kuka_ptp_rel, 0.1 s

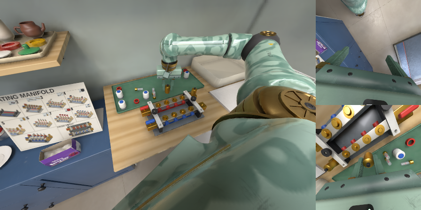R joints 100 75 -99 113 122 -104 111, 402 -384 1032, -1 -1 -100, 65 76 -1, 29. L joints 87 120 -68 137 -118 120 -172, 204 463 1123, 0 1 -100, -50 87 0, 110. Torso joints 379. Base. Head -42 50. Camera 109 -52 1411, 48 -43 -77, -67 -74 0

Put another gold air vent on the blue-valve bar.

R: PTP_REL {A1 0.03, A2 4.19, A3 0.47, A4 2.95, A5 0.40, A6 -1.27, A7 -2.34}
R: GRIP(24.0)
L: PTP_REL {A1 -0.01, A2 -0.01, A3 -0.03, A4 -0.05, A5 -0.01, A6 -0.03, A7 -0.03}
